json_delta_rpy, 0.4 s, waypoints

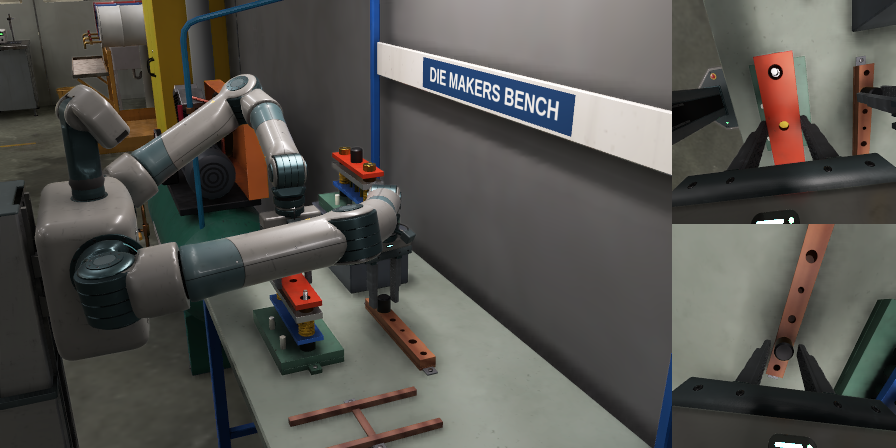R 691 16 57, 0 0 -100, -99 -14 0, 49. L 461 6 159, 0 0 -100, 100 0 0, 60. Base. Camera 90 -1334 832, 31 88 -36, 94 -34 -2

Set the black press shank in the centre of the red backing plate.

{"right": {"position": {"x": -0.4, "y": 0.0, "z": -1.6}, "rotation": {"roll": 0.0, "pitch": -0.1, "yaw": 0.0}, "grip": 0.07}, "left": {"position": {"x": -1.0, "y": 0.2, "z": 2.4}, "rotation": {"roll": 0.0, "pitch": 0.0, "yaw": -0.1}, "grip": 0.39}, "base": {"forward": 0.0, "left": 0.1, "turn_left": 0.0}}
